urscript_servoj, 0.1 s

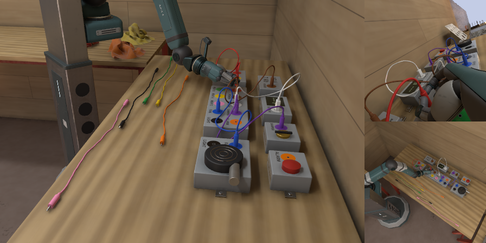R joints 78 61 95 -51 74, 246 -698 78, 72 -59 -37, -62 -79 6, 0, tips 18 36 106, 19 58 108, 7 45 63. Torso joints 681. Base. Camera -562 -1430 481, 54 70 -46, 79 -61 0
servoj([1.3604, 1.0713, 1.6497, -0.8847, 1.2893])
rq_move(255)
set_thumb([0.018, 0.036, 0.106])
set_index([0.019, 0.058, 0.108])
set_middle([0.007, 0.045, 0.063])
set_torso([0.681])
set_base([0.000, 0.000, 0.0000])

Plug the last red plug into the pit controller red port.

servoj([1.3604, 1.0820, 1.6429, -0.8881, 1.2895])
set_thumb([0.019, 0.043, 0.102])
set_index([0.020, 0.051, 0.104])
set_base([0.000, 0.000, 0.0002])
